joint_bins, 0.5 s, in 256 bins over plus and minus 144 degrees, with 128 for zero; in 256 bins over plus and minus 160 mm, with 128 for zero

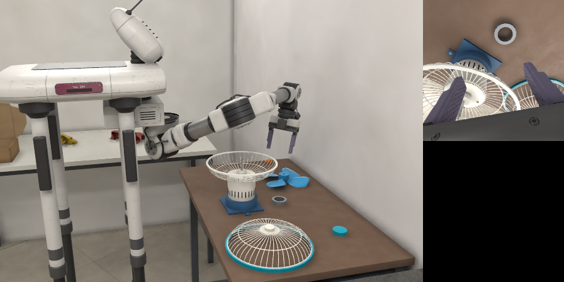R joints 54 116 -87 97 -60 103 -4, 694 -41 218, -21 -10 -97, 74 -67 -9, 78. Torso joints 630. Base. Camera 56 -1466 710, 24 93 -29, 97 -25 -1

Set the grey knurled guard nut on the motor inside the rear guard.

126 126 117 120 131 123 158 181 128 128 128 128
